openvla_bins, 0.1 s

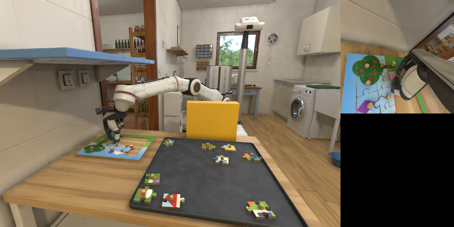R -298 140 870, -2 95 30, -65 -24 72, 5, tips 25 47 153, 26 82 156, 9 64 89, -15 61 80, -31 59 73. Base. Camera 377, -1 -97 -26

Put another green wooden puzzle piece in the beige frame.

132 122 123 128 121 126 18 128 128 128 128 128 128 128 127 131 128 128 130 128 128 130 128 128 128
